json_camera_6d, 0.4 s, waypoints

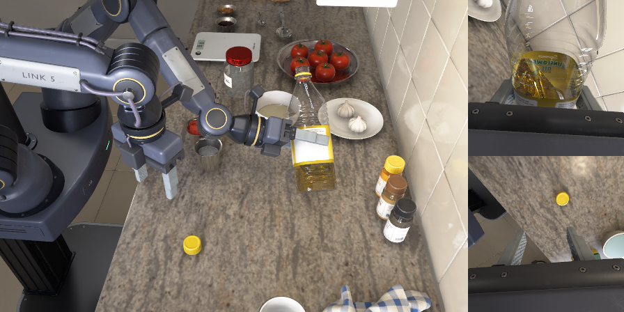R -136 46 747, 1 71 71, 82 40 -41, 60. L 175 -26 916, 97 20 14, 18 -15 -97, 72. Camera 746, -2 -71 -71
{"right": {"position": [-0.136, 0.046, 0.747], "rotation": [0.572, -0.586, 0.574, 0.820, 0.398, -0.411], "gripper": 0.060}, "left": {"position": [0.175, -0.026, 0.916], "rotation": [0.171, -0.968, 0.182, 0.176, -0.152, -0.973], "gripper": 0.072}}

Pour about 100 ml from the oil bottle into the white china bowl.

{"right": {"position": [-0.105, 0.109, 0.796], "rotation": [0.301, -0.677, 0.671, 0.953, 0.203, -0.223], "gripper": 0.060}, "left": {"position": [0.165, -0.032, 0.936], "rotation": [0.080, -0.884, 0.460, 0.258, -0.427, -0.867], "gripper": 0.067}}
